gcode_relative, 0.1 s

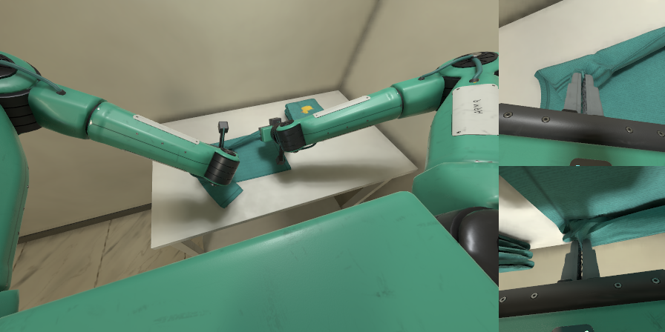R 593 -237 46, 81 -1 -59, 0 100 -1, 3. L 537 -25 57, 80 0 -60, -29 -87 -40, 4. Camera 124 -22 530, 54 -16 -82, -29 -96 0

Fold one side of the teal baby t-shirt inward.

T1 G91 G1 X2.2 Y0.0 Z0.9 A0.0 B0.9 C-0.2 S0.0
T2 G91 G1 X6.1 Y-0.1 Z5.7 A0.1 B0.9 C-0.1 S2.9
